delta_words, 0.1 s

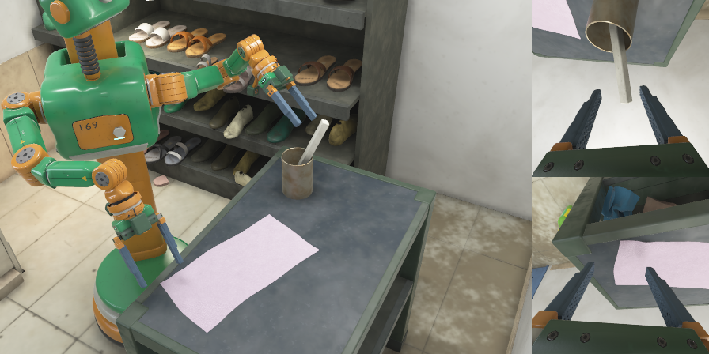R -257 819 736, 36 87 -35, 74 -3 67, 80. L 67 674 1089, 56 56 -61, 59 24 77, 60. Camera 877, -3 62 79, 100 4 0

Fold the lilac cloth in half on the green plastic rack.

R left 1 up 1 away 1 L left 24 up 9 away 4 tipaway 4 cw 1 tipleft 3
